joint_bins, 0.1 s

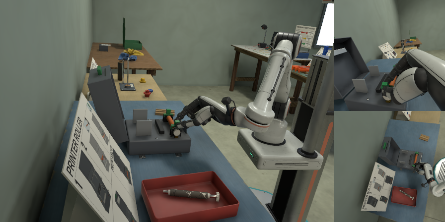R joints -55 23 101 -105 110 140, 588 274 124, 78 -17 -60, 4 -95 32, 0, tips 22 50 176, 24 78 178, 9 64 89, -15 61 80, -31 59 72. Torso joints 398. Camera 756 1184 527, -12 -92 -37, -99 10 7

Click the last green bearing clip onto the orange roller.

128 128 127 129 128 128 0 128 128 128 128 128 128 128 128 128 128 128 128 128 128 128 128
